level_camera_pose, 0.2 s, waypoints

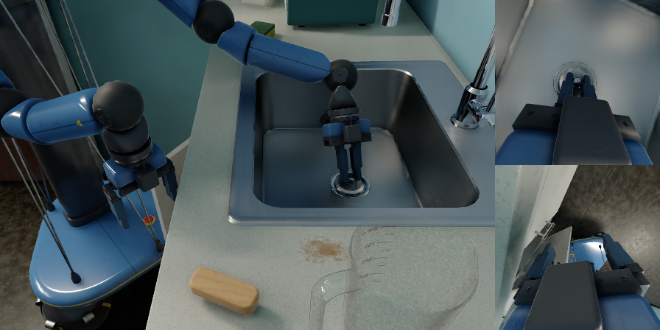R -207 546 516, 0 100 0, -76 0 -65, 94. L 213 620 665, 9 81 -59, -99 0 -16, 19. Camera 1386, -2 66 75, 100 3 0
R448637379500600500424500435094 L553655416509581441401500484019

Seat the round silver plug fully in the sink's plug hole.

L553657417509581442401499484000
